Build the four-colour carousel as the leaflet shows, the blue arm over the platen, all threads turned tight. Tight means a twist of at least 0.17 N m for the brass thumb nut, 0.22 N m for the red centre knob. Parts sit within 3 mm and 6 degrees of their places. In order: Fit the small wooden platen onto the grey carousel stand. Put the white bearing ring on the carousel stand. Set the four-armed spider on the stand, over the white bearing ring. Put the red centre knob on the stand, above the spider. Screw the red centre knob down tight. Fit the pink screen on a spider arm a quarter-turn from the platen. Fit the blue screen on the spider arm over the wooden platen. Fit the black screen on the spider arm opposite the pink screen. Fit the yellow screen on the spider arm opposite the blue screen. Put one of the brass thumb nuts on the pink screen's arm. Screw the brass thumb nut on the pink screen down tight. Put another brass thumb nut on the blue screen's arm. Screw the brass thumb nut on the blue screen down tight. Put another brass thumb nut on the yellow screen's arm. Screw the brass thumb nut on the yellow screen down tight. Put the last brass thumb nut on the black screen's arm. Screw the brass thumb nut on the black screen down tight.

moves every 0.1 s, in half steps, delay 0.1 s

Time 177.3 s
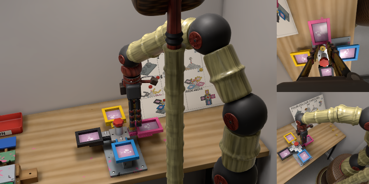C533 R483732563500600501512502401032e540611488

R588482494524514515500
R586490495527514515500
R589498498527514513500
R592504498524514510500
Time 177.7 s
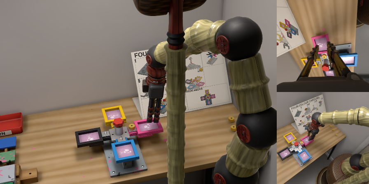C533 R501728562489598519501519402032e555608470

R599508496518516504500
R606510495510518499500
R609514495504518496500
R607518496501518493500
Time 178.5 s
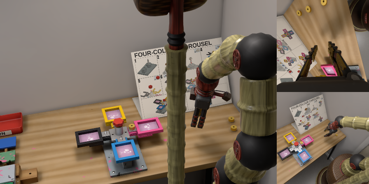C533 R545734561494594533478531407042e559610453

R593526494470516493500
R590528494467514496500
R590532494470514499500
R588536494475514500500
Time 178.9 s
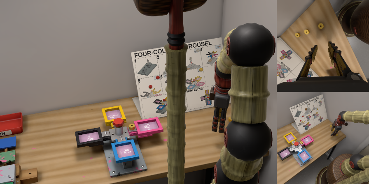C533 R565741560499599514469513406042e558609467

R573540494483512500500
R555542495490508499500
R532534496
R514522497499502499500
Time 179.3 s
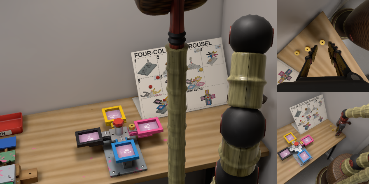C533 R581749559499600500461500408042e562611482

R504510499
hold
hold
hold
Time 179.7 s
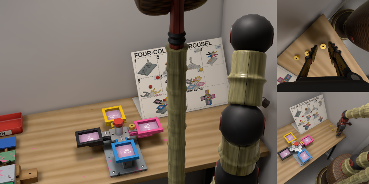C533 R583753559499600500460499408042e563612485

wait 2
R499498499
hold
R499498499
hold
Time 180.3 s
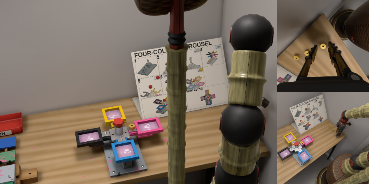C533 R583753559499600500460499408042e563612485

hold
R500502497
R500506497501500499500
R499514499500502497500
R497518497
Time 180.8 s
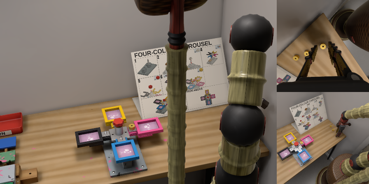C533 R582754559500600500460500408042e563612486

R500516497
R501508499
R501502499
hold
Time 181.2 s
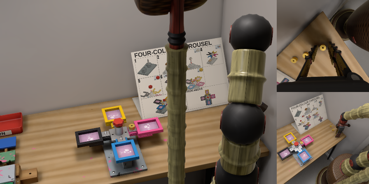C533 R582758559500600499459500409042e564613488

hold
R500496497500500500473
hold
hold
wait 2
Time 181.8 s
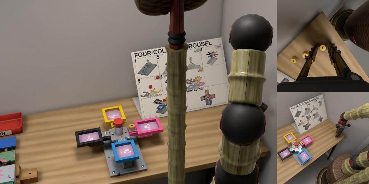C533 R582758559500600499459500409037e564613488

hold
hold
hold
hold
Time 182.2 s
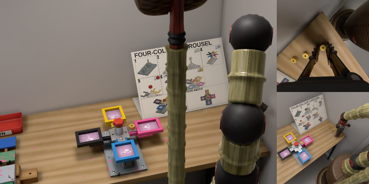C533 R582758559500600499459500409023e564613488

R500498500500500500490
hold
hold
hold
hold
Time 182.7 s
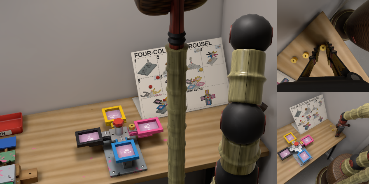C533 R582758559500600499459499409022e564613489

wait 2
R497488497
R493476496
R476464496503500500500
R455458495507500499500
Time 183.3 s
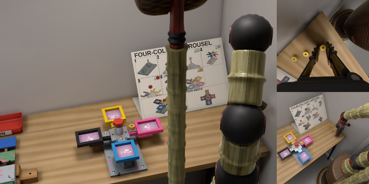C533 R581755559501600500459500409022e563613487

R429456492513500498500
R414456491520500500500
R407462489525500503500
R405466491530500507500
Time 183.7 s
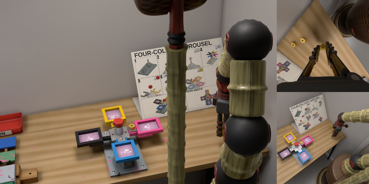C533 R565746557503599512459512410022e558610472

R404470492530500510500
R402470494526498514500
R398472492516498515500
R397472491507498516500
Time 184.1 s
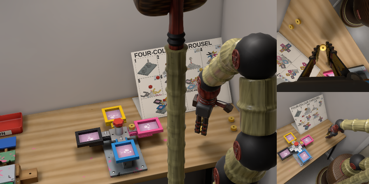C533 R543740556497595532458527414022e559610454

R395474489502498516500
R394476488499498516500
R394476488496498513500
R395476487492498511500
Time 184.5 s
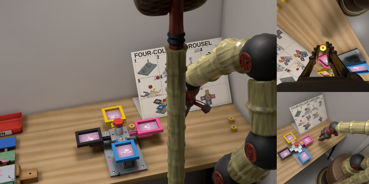C533 R520735554489594533456525414022e563610452

R395480487484498507500
R397482488479498502500
R401486489475498495500
R405486488472500489500
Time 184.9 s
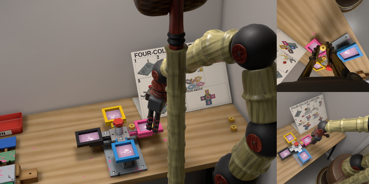C533 R498731551487597521456514411022e560608462

R407488487472500486500
R408494488476500485500
R418500489483500489500
R433504491489500494500
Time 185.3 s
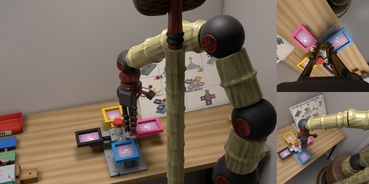C533 R477730549499600503457503410022e544609479

R459508493494500497500
R482512496
R493510499
R499506499
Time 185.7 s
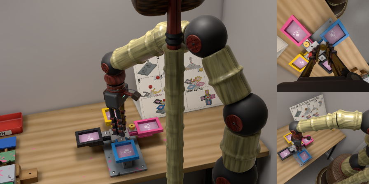C533 R469732548502600499457500410022e535611485

hold
R503500497
hold
hold
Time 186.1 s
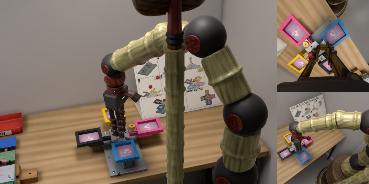C533 R469733548502600499457500410022e535612486

hold
hold
hold
R504496499
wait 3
R501498499
R501502499500500503500
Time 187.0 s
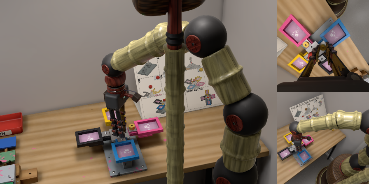C533 R469733548502600499457500410022e535612486

R503506497
R503506497
R501506499
R501506499
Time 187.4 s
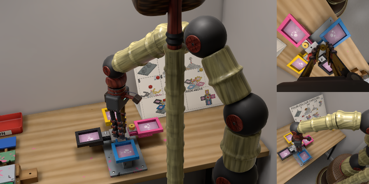C533 R469735548500600499457500410022e535612486

R501506499
R503506497
R503506497
R501506499
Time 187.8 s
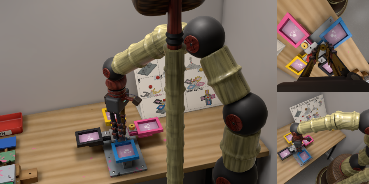C533 R469737548501600499457500410022e534612487

R501506499
hold
R501496499
hold
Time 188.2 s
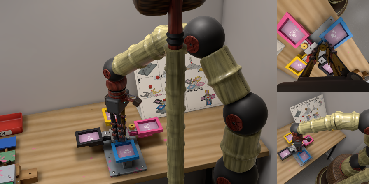C533 R469738548500600500457500410022e534613487

hold
hold
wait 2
R503498497500542500500
R503498497500584500500
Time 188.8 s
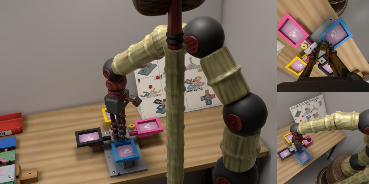C533 R469738548501600499453500412022e534613487

R503498497500600500500
R503498497500596500500
R503498497500572500500
R503498497500546500500
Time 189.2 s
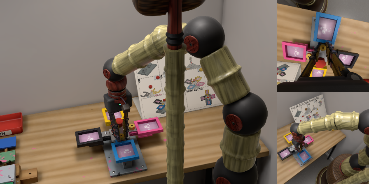C533 R469738548500600499407500463022e534613487

R503498497500534500500
R503498497500534500500
R503498497500534500500
R503498497500536500510
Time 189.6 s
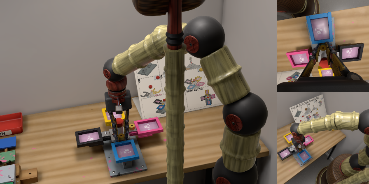C533 R469738548500600499400500490022e534613487

R503498497500560500500
R503498497500572500500
R503498497500506500500
R501498499500426500500
